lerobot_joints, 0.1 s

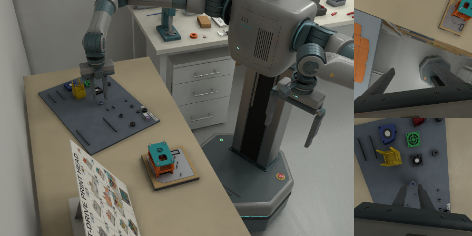R joints 91 59 -99 99 -91 82 -23, 597 -407 46, 0 -1 -100, -88 47 0, 34. L joints 110 66 -88 124 109 -102 61, 454 346 251, 0 0 -100, 0 -100 0, 128. Torso joints 645. Base. Camera 1342 647 1043, -58 -49 -66, -67 74 4
{"right_j1.pos": 90.8, "right_j2.pos": 59.3, "right_j3.pos": -99.4, "right_j4.pos": 98.7, "right_j5.pos": -91.2, "right_j6.pos": 81.6, "right_j7.pos": -22.6, "right_grip.pos": 27, "left_j1.pos": 109.9, "left_j2.pos": 65.7, "left_j3.pos": -87.7, "left_j4.pos": 124.4, "left_j5.pos": 108.5, "left_j6.pos": -102.0, "left_j7.pos": 60.9, "left_grip.pos": 100, "t1.pos": 644.7, "forward.pos": 0.0, "left.pos": 0.0, "turn_left.pos": 0.0}

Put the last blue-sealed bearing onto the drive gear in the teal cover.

{"right_j1.pos": 89.2, "right_j2.pos": 59.1, "right_j3.pos": -99.7, "right_j4.pos": 98.4, "right_j5.pos": -92.3, "right_j6.pos": 80.0, "right_j7.pos": -22.5, "right_grip.pos": 27, "left_j1.pos": 109.9, "left_j2.pos": 65.7, "left_j3.pos": -87.7, "left_j4.pos": 124.4, "left_j5.pos": 108.5, "left_j6.pos": -102.0, "left_j7.pos": 60.9, "left_grip.pos": 100, "t1.pos": 644.7, "forward.pos": 0.0, "left.pos": 0.0, "turn_left.pos": 0.0}
